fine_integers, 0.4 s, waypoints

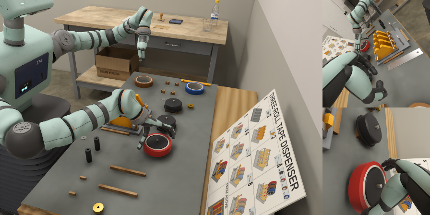R 666 -80 42, 24 -26 -93, 71 71 -1, 81, tips 13 -26 94, 18 107 92, 3 106 94. L 478 311 173, 0 0 -100, -32 95 0, 9, tips 14 -24 90, 15 -54 92, 5 -37 63. Base. Camera 820 -727 621, -18 82 -54, 97 25 5
66554,-7998,4221,10714,25899,-2137,8060,1309,-2562,9447,1799,10698,9203,338,10621,9416,47755,31102,17348,5029,-30982,-36,862,1438,-2439,9048,1459,-5415,9170,546,-3707,6291,0,0,0

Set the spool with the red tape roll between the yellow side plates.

66308,-7952,4149,9528,23418,-3725,8042,1288,-2768,9252,1796,10651,9281,341,10670,9340,47743,31110,17335,5030,-30982,-48,875,1441,-2486,8990,1454,-5411,9172,543,-3705,6280,-5,-6,-2
